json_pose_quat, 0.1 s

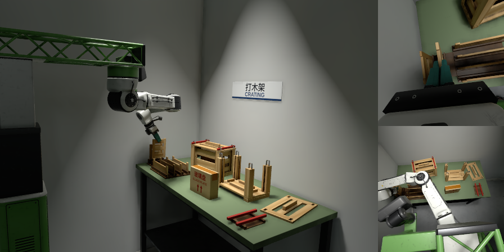R 742 470 991, 55 4 -84, 0 -100 -5, 7. Base. Camera -86 -1240 1355, 53 84 -14, 85 -53 3
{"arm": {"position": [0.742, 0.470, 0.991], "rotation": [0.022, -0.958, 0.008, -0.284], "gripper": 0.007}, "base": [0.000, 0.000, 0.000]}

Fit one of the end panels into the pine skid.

{"arm": {"position": [0.743, 0.467, 0.993], "rotation": [0.023, -0.958, 0.009, -0.285], "gripper": 0.000}}
